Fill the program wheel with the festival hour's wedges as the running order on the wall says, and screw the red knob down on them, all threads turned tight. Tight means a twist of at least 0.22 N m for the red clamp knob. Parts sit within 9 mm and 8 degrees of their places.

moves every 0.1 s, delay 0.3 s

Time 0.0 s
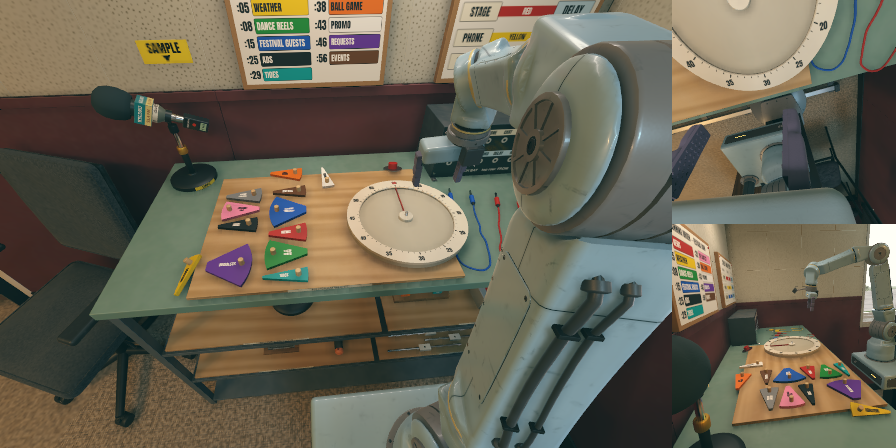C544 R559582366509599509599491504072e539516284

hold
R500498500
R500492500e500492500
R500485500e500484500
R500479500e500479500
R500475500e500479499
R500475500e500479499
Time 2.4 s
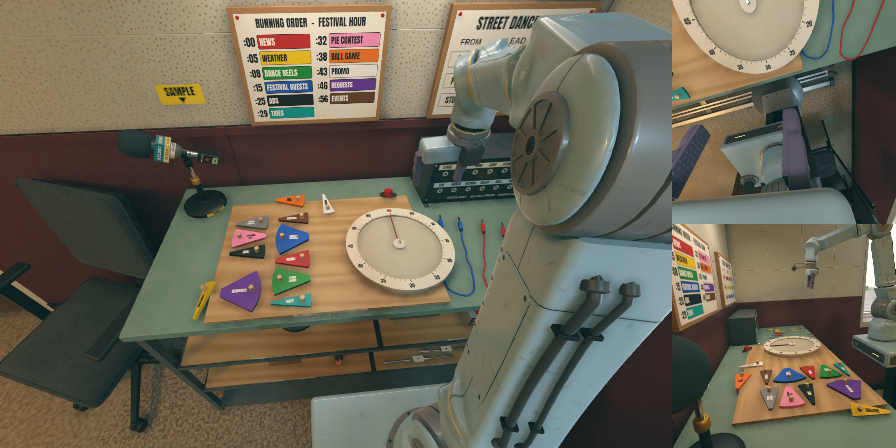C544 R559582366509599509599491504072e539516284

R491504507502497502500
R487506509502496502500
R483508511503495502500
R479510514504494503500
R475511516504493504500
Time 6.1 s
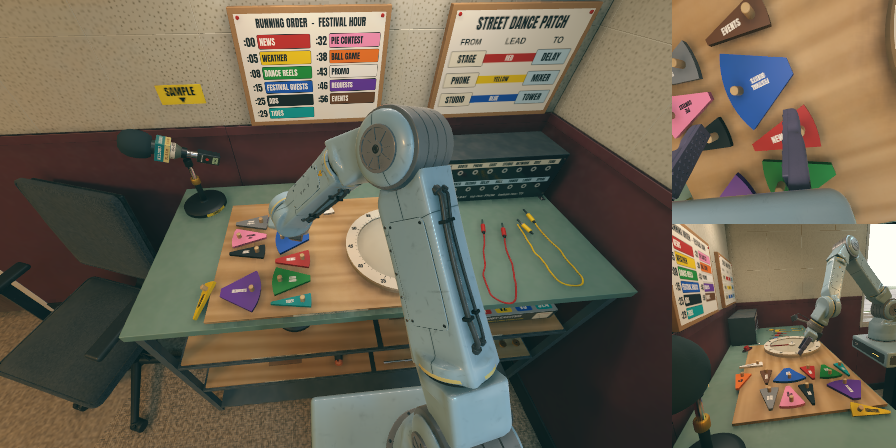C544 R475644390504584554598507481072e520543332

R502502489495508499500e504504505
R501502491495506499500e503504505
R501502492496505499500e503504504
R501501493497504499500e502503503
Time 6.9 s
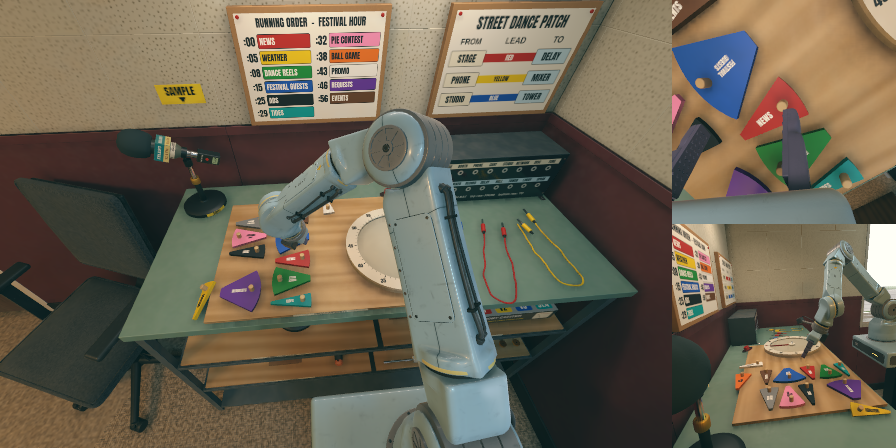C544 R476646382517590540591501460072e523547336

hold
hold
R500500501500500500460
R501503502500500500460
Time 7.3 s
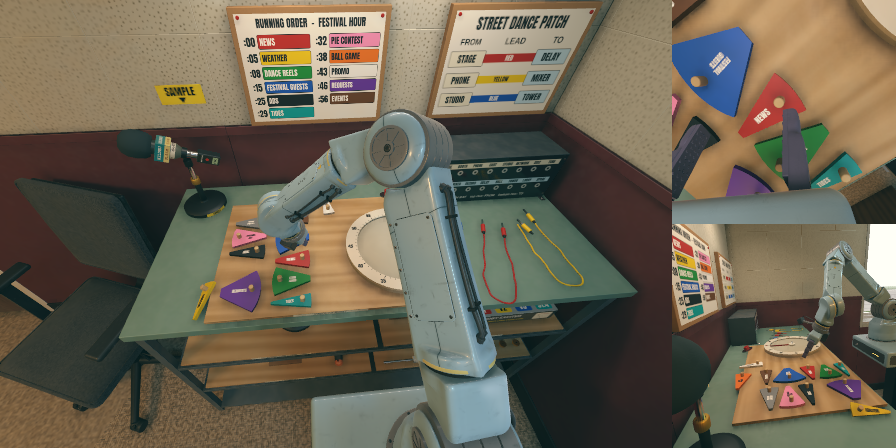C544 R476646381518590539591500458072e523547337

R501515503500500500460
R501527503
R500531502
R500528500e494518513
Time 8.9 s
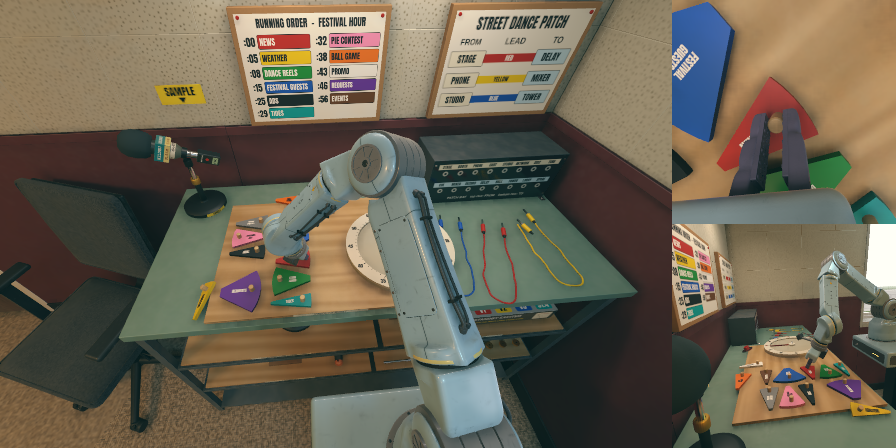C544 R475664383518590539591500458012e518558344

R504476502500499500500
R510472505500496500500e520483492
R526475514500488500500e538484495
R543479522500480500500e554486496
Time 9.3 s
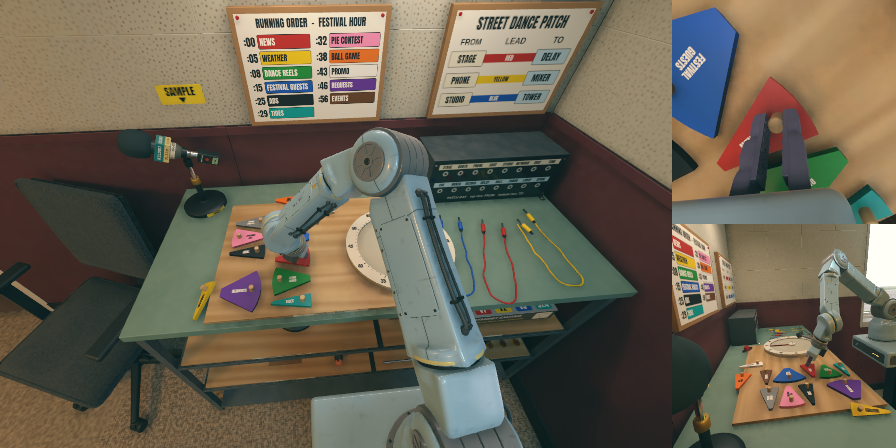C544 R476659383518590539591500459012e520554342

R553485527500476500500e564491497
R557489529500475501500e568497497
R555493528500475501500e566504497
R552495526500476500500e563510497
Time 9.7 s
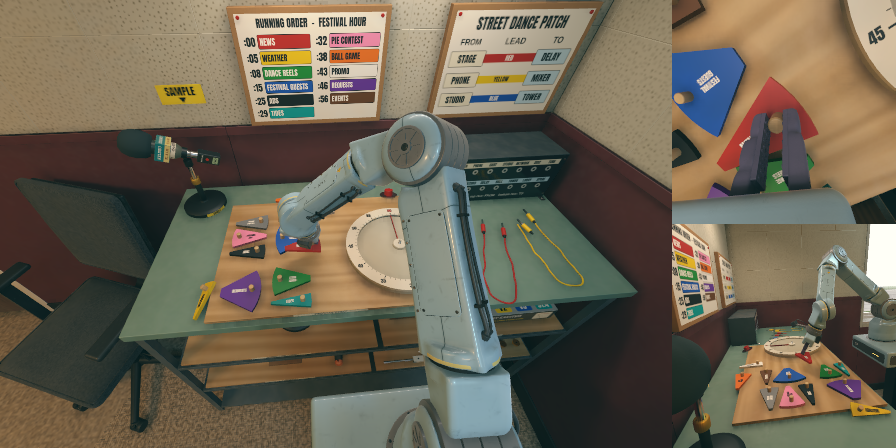C544 R489649389509590542598500479012e541548340

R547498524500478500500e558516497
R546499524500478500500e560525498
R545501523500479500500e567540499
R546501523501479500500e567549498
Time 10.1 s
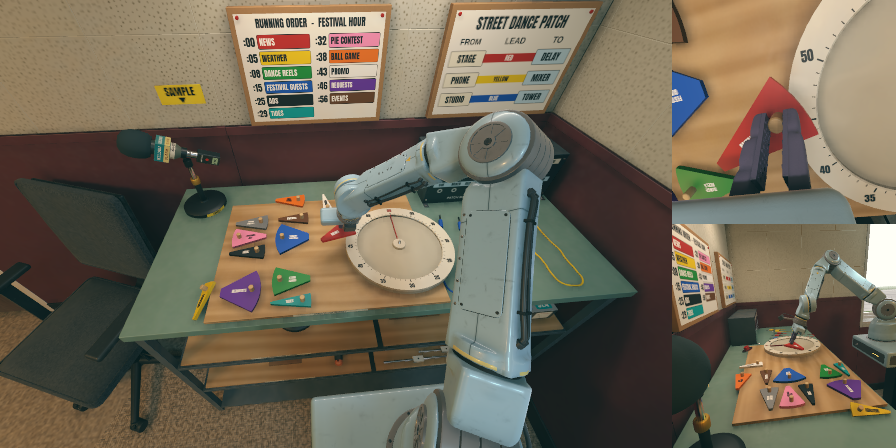C544 R512646401493591542599500515012e568552338

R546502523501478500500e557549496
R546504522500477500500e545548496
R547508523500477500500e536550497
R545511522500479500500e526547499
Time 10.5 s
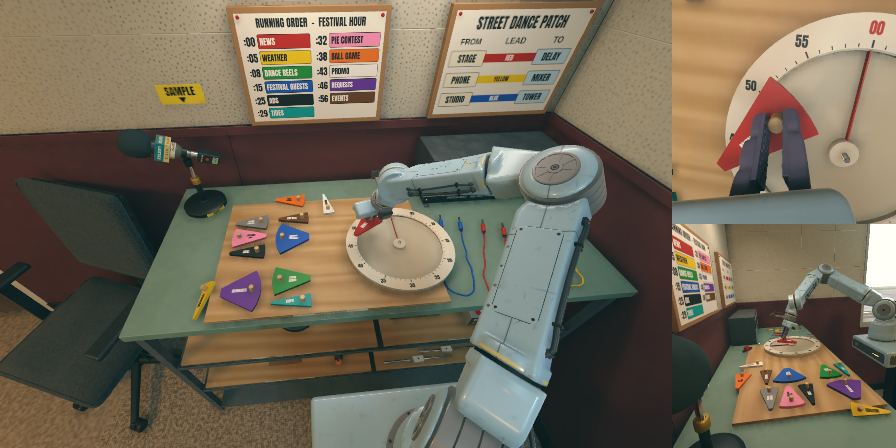C544 R531646411480590538589500546012e595571337

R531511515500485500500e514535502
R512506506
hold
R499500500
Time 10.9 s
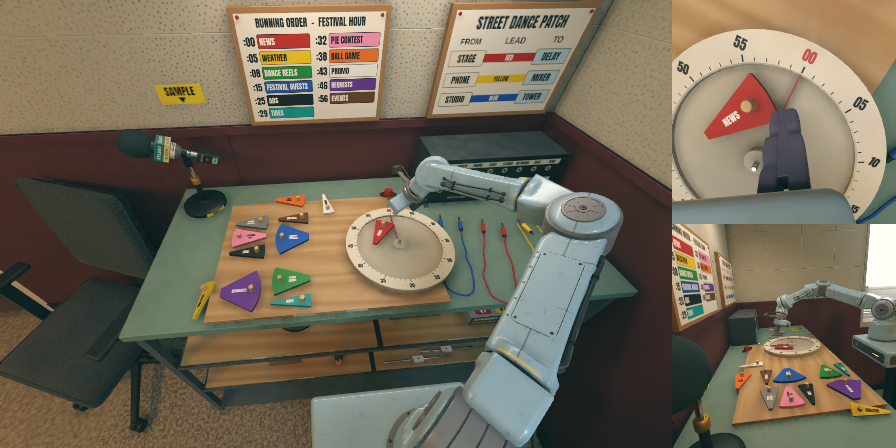C544 R551649420469590530571501571000e607590336

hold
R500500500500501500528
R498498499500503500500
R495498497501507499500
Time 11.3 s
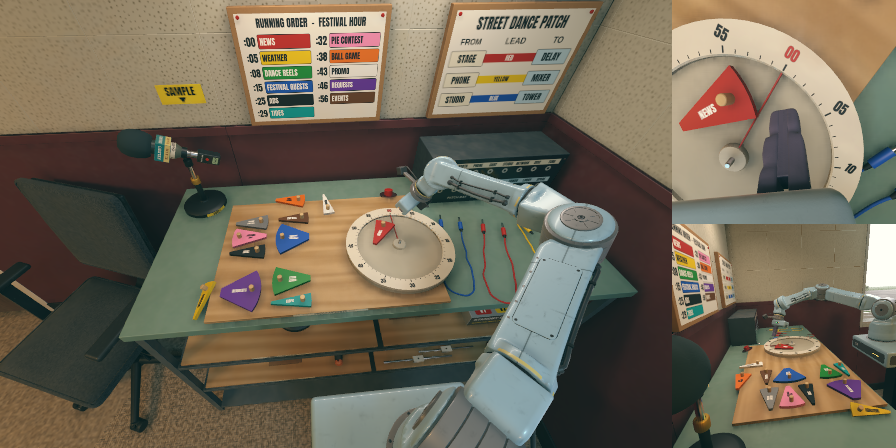C544 R552650421469590529568501573000e608591336

R490498495502514497500
R487498493502521496500
R483499491501526495500
R483501491501527495500e455449505
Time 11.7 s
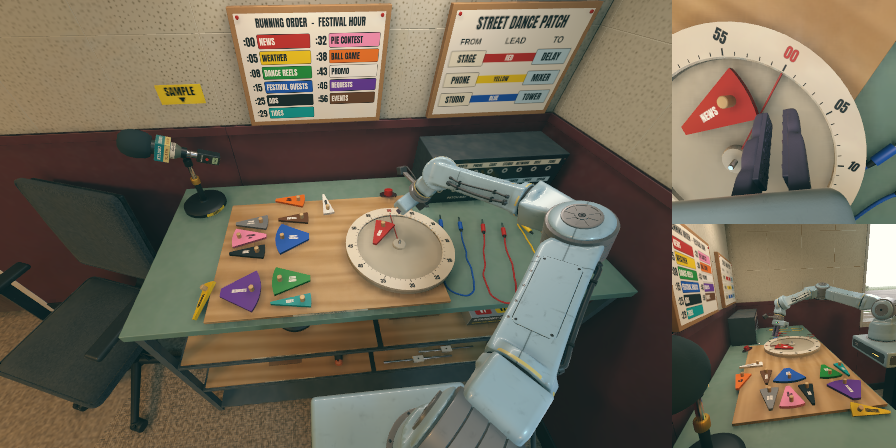C544 R550650420474591533576498565028e605585336

R482503491501527495500e439447507
R482504490500528495500e433455508
R486507492500522496500e452477508
R494512495500512498500
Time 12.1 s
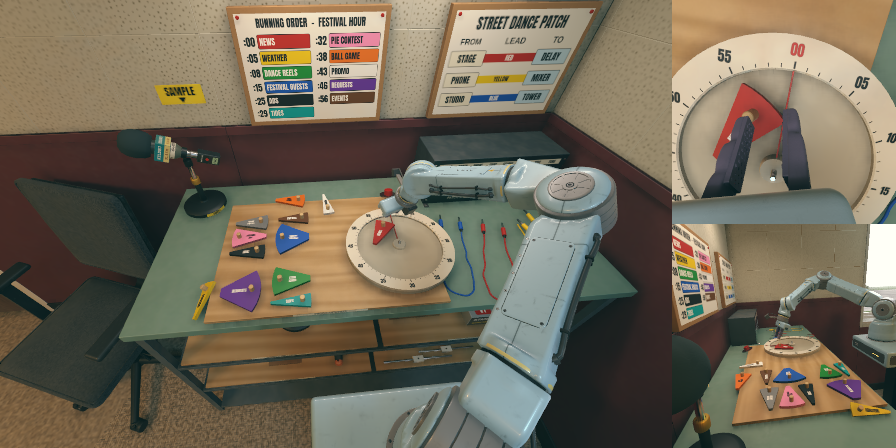C544 R543651416495591541595491530028e586563338

R499515498500505499500
R498515499
R497511500
R499508500500499500472
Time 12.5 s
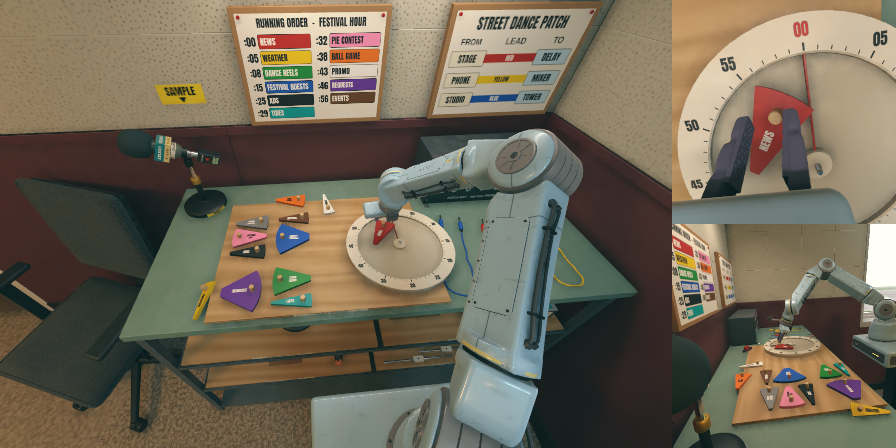C544 R540654414507591541599487510028e572558342

hold
R500502500
hold
hold
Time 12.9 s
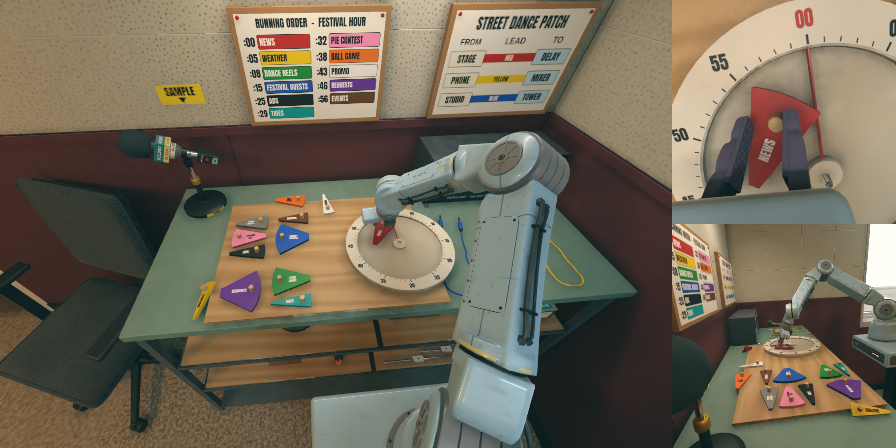C544 R539659414508591541599487510025e572560343

hold
R500500500
R500495500
R500487500
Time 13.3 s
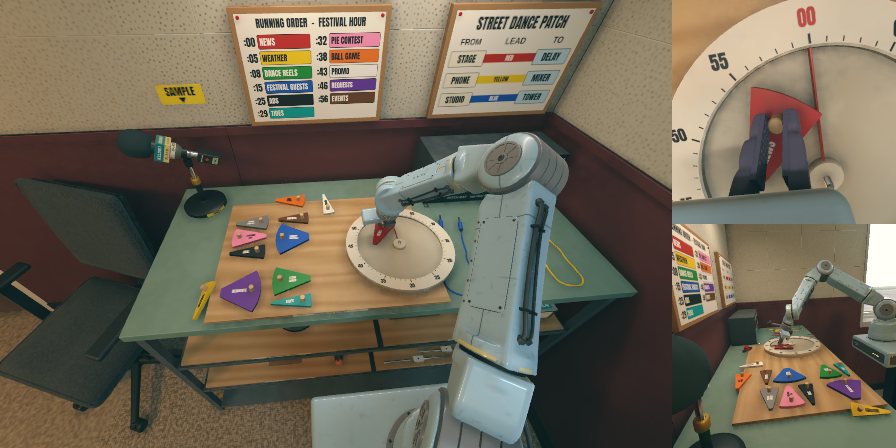C544 R539659414508591541599487510012e572560343

R501482500
R503480502500499501500
R515485508500493504500e527504491
R530493515500486507500e550521491
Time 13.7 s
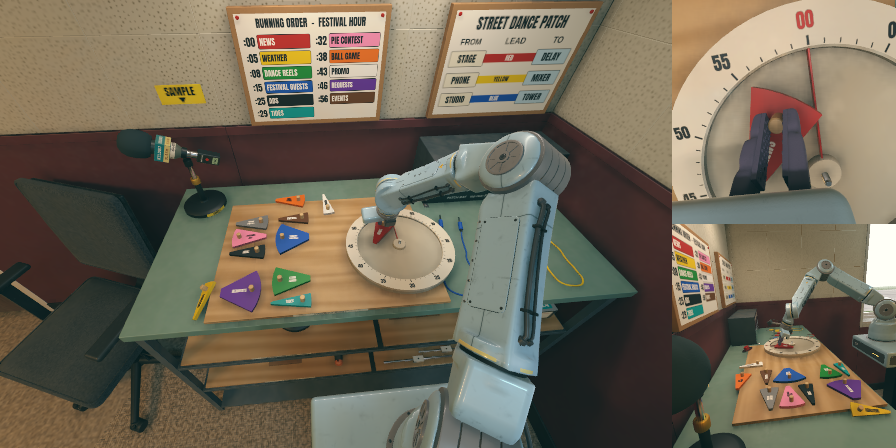C544 R539655414508591541599487510012e572557341

R538499518500483509500e560534491
R532505516501485508500e551538493
R524509512501488505500
R512512506
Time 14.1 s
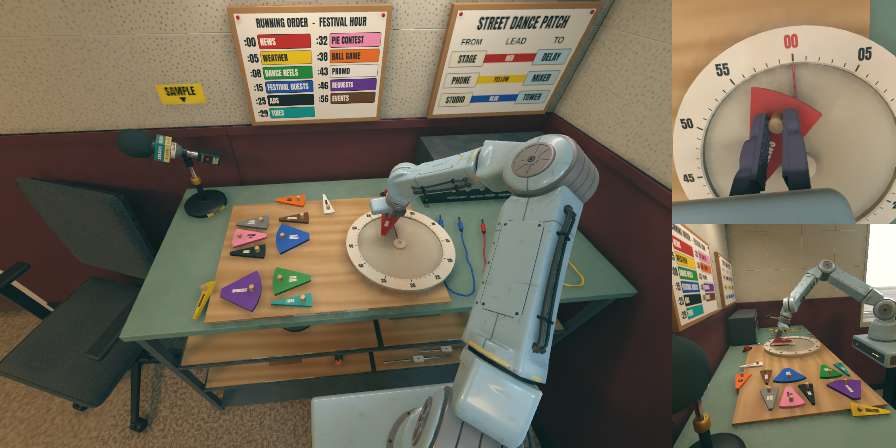C544 R547650418496591541597494523012e589564337

R503511502500498501500
R499508500
hold
hold
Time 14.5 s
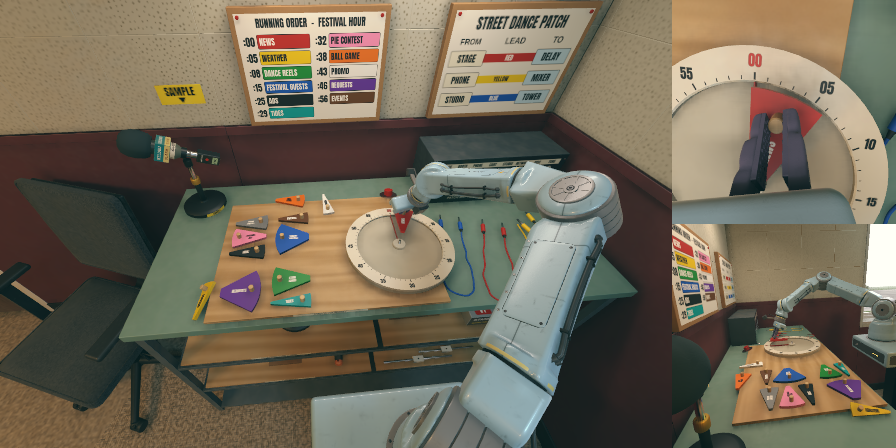C544 R555654422484590540593500537012e599575337

hold
hold
R500501500
R498503500
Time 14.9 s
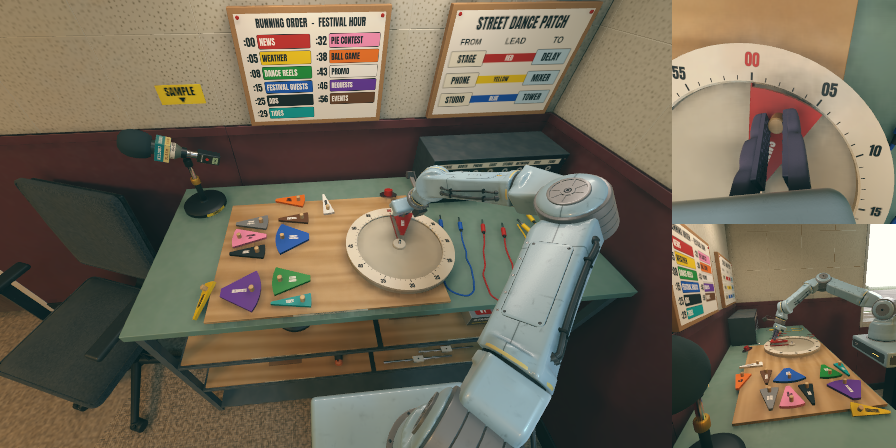C544 R555656422484590540593500537012e599575337

R497504501
R498505501500501499500
R500505500
R499505500500500500500
R499505500
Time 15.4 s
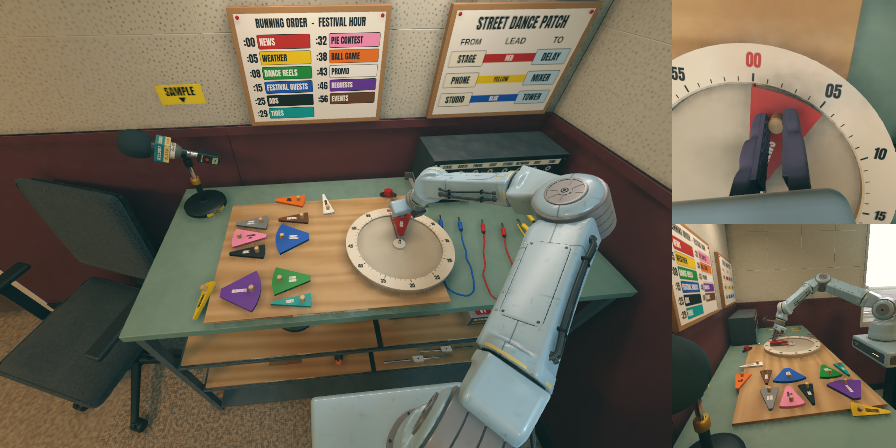C544 R555657423485590540593500536012e598575338

R499505500
R499505500
hold
hold
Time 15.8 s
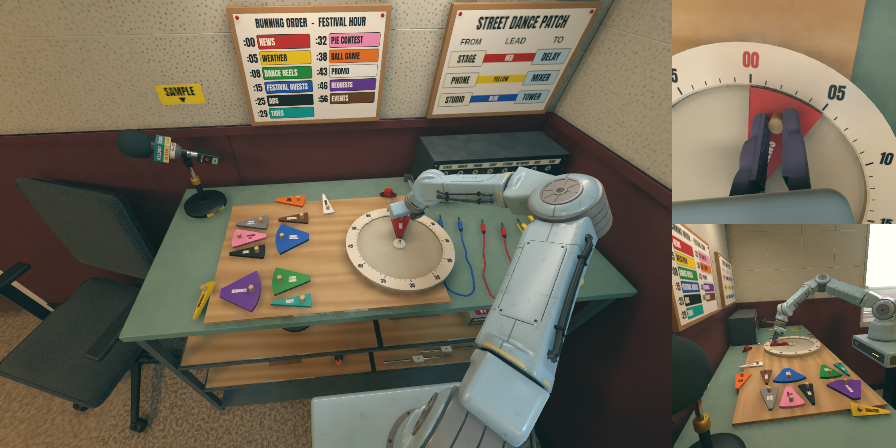C544 R554659423485590540593500536012e597576339

R501501500500500500510
R501500500500500500509
R502492501
R501483500
R495480497500499499500
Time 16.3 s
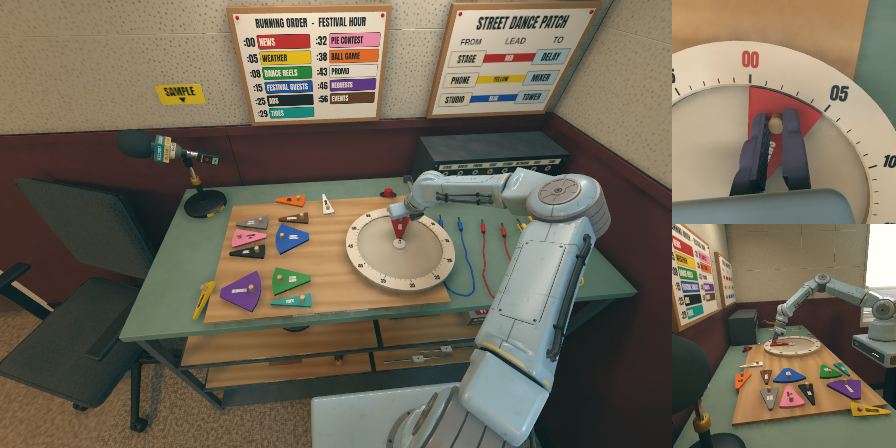C544 R554660423485590540593500536018e597577339

R485482494500499498507
R467485487499499497500e479477501
R450487479499498495500e467472504
R442490474499497494500
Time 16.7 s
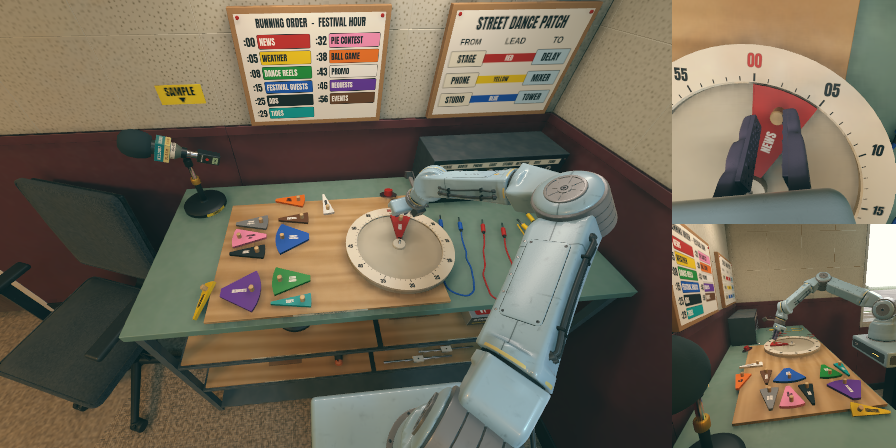C544 R553654422485590540593499537022e595571337

R440492473499497494500
R441494474498497494500
R441496474498497494500e453483506
R442497474499498494500e453488506
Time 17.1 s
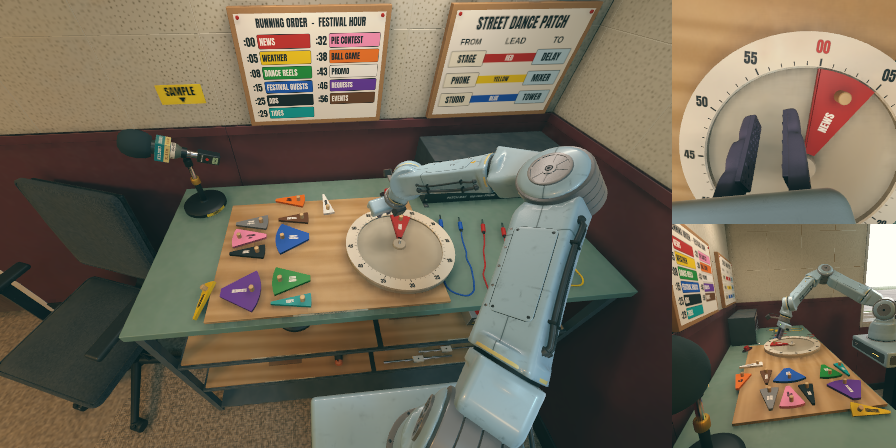C544 R529648411491592539591492540029e578558339

R442497474499497493500e452490505
R442498474499497493500e450493504
R441499474499497494500e449496503
R442499474499497494500e450500502
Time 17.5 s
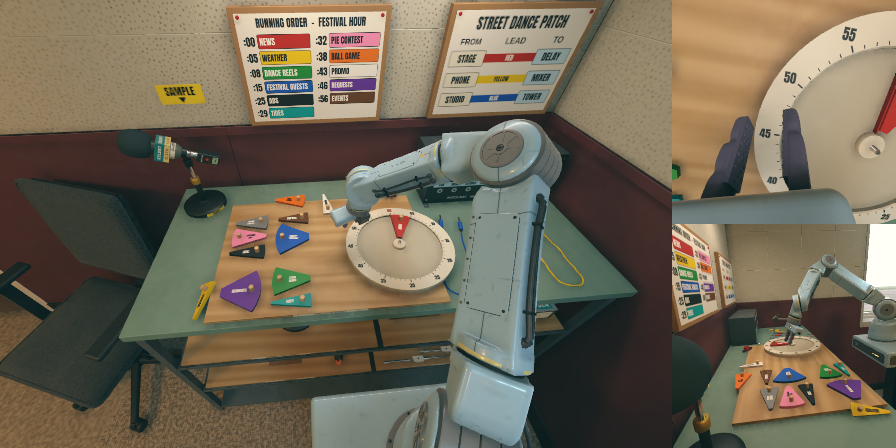C544 R506647401498593537589485544029e557552342

R440500473499497494500e448503501
R442501474499498494500e449505499
R441501473499497494500e447508498
R442502474500497494500e448511496
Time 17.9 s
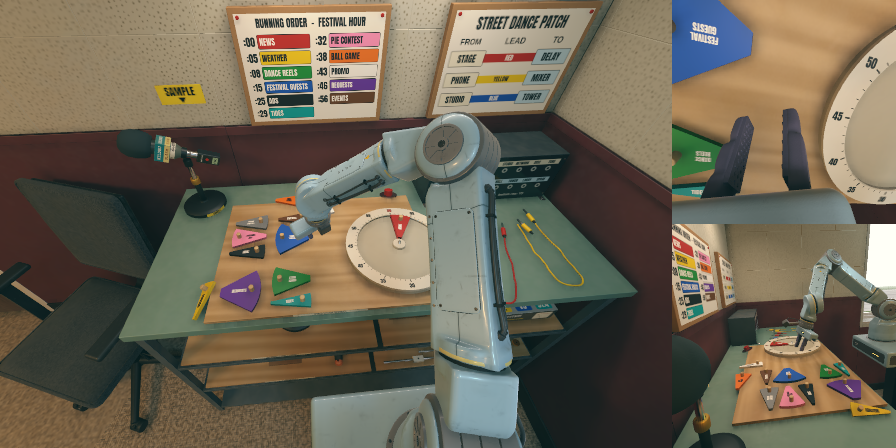C544 R481646390505593536585477548029e535552342

R441502474500497494500e446514494
R441503473499497494500e446516491
R442504473500497494500e445520489
R443505474500497494500e447523486
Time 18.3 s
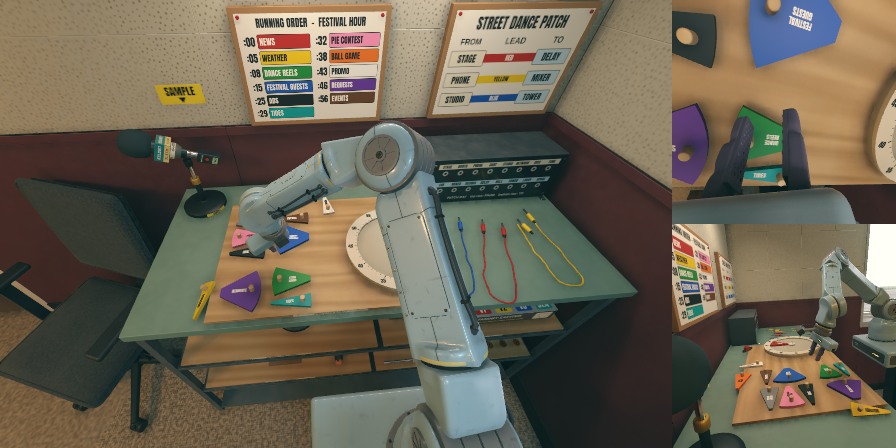C544 R455647379512593536580470551029e512556341

R442507474500497493500e445528483
R441509474500497493500e444532479
R445511475500497494500e448535477
R456514480500498496500
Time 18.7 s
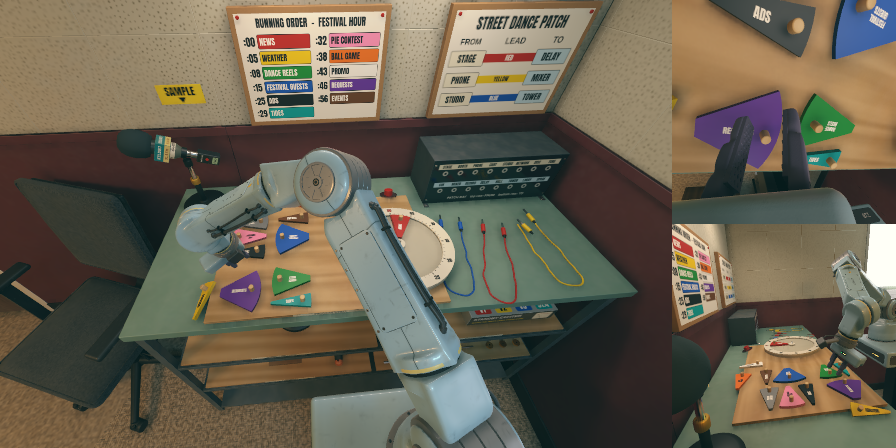C544 R427649366521591536574461555029e488566335

R471515487500499497500
R487513494
R495511498
R500506500
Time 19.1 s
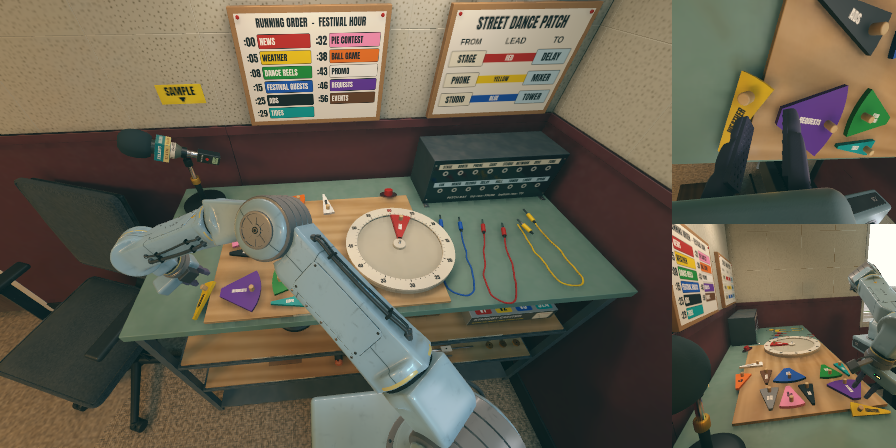C544 R409653358526590536570457557029e470580326

hold
R500500500
hold
R500501501
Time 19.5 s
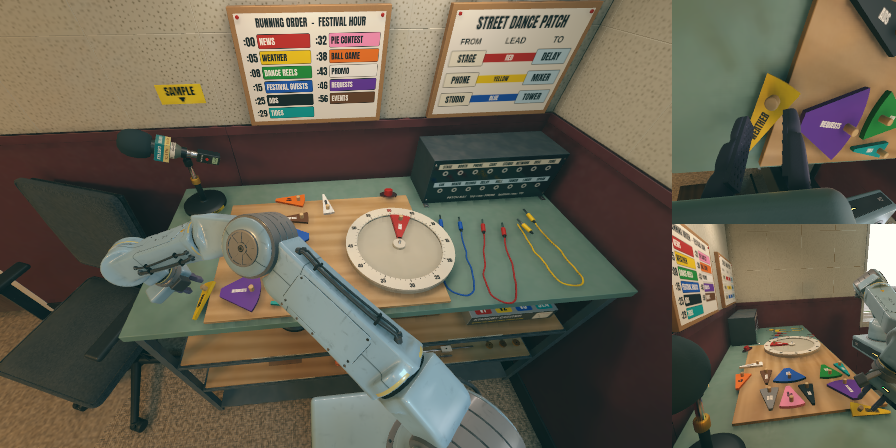C544 R406657357526589536569456557029e468583326

R501506503
R502511505501500501500
R503514505
R503513503
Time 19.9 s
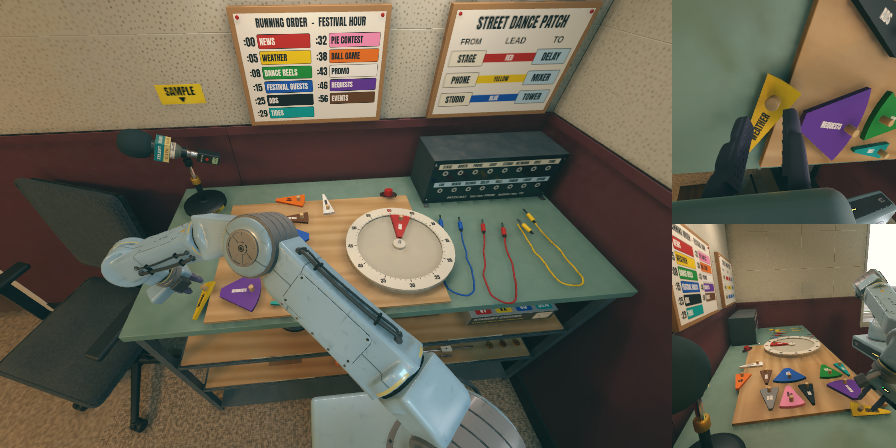C544 R406658357526589537569456557029e468583326

R502510502
R501507501500500500472
hold
hold
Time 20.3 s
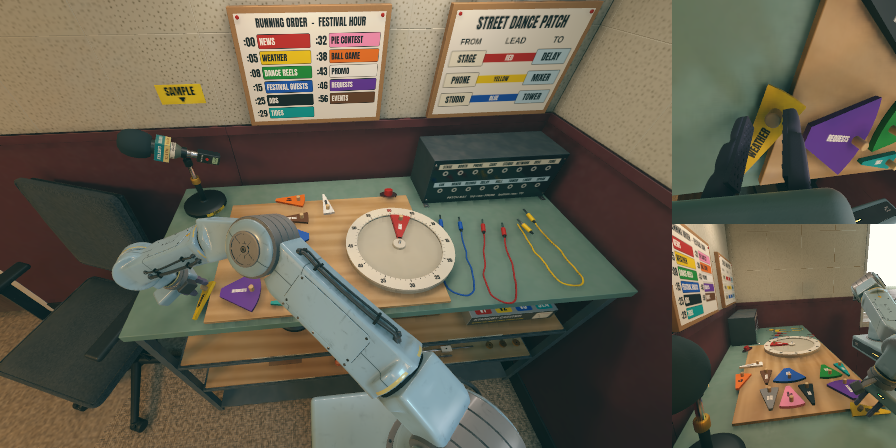C544 R408664359525589537570456557029e468586327

hold
hold
hold
R500499500
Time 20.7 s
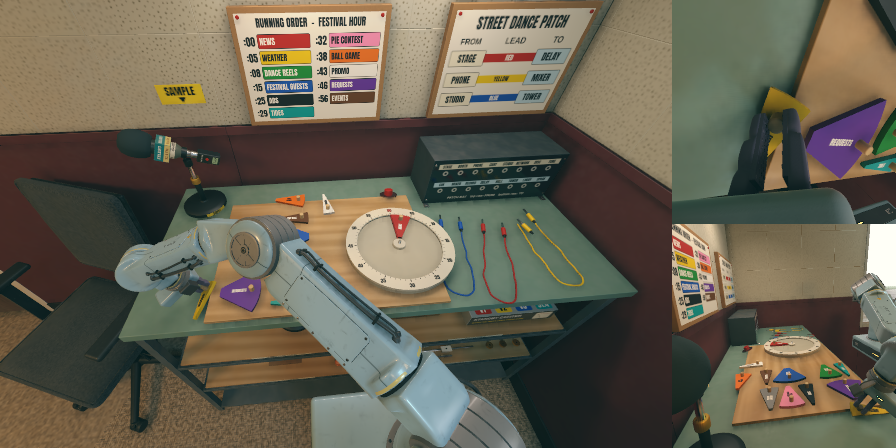C544 R408664359525589537570456557013e468586328

R500492500
R500484500
R501474500
R505469502499500501500
